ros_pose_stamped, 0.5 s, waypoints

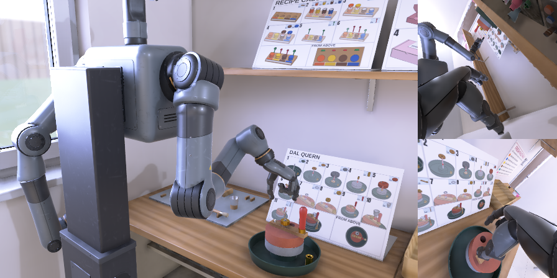R 385 -291 181, 3 2 -100, 45 -89 -1, 35, tips 17 14 124, 27 86 125, 6 44 74, -13 40 66. L 91 265 114, 88 34 32, -28 93 -22, 96, tips 17 13 122, 29 -106 123, 6 -107 125, -18 -107 121. Base. Camera -547 -792 614, 73 64 -23, 66 -75 0
right_pose: {position: {x: 0.3855, y: -0.2912, z: 0.1807}, orientation: {x: -0.973, y: -0.232, z: -0.015, w: 0.007}}
right_gripper: {position: 0.0346}
right_thumb: {thumb_x: 0.0168, thumb_y: 0.0137, thumb_z: 0.1236}
right_index: {index_x: 0.0271, index_y: 0.0857, index_z: 0.1252}
right_middle: {middle_x: 0.0056, middle_y: 0.0440, middle_z: 0.0744}
right_ring: {ring_x: -0.0131, ring_y: 0.0400, ring_z: 0.0662}
left_pose: {position: {x: 0.0909, y: 0.2651, z: 0.1138}, orientation: {x: -0.172, y: 0.557, z: 0.054, w: 0.811}}
left_gripper: {position: 0.0960}
left_thumb: {thumb_x: 0.0168, thumb_y: 0.0126, thumb_z: 0.1220}
left_index: {index_x: 0.0291, index_y: -0.1060, index_z: 0.1235}
left_middle: {middle_x: 0.0056, middle_y: -0.1069, middle_z: 0.1246}
left_ring: {ring_x: -0.0180, ring_y: -0.1070, ring_z: 0.1210}
base: {forward: 0.0000, left: 0.0000, turn_left: 0.000}

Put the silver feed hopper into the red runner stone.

right_pose: {position: {x: 0.4478, y: -0.1730, z: 0.1336}, orientation: {x: -0.874, y: -0.471, z: -0.079, w: 0.091}}
right_gripper: {position: 0.0344}
right_thumb: {thumb_x: 0.0169, thumb_y: 0.0120, thumb_z: 0.1237}
right_index: {index_x: 0.0271, index_y: 0.0817, index_z: 0.1252}
right_middle: {middle_x: 0.0056, middle_y: 0.0440, middle_z: 0.0754}
right_ring: {ring_x: -0.0131, ring_y: 0.0400, ring_z: 0.0674}
left_pose: {position: {x: 0.0910, y: 0.2655, z: 0.1136}, orientation: {x: -0.172, y: 0.557, z: 0.054, w: 0.811}}
left_index: {index_x: 0.0291, index_y: -0.1059, index_z: 0.1235}
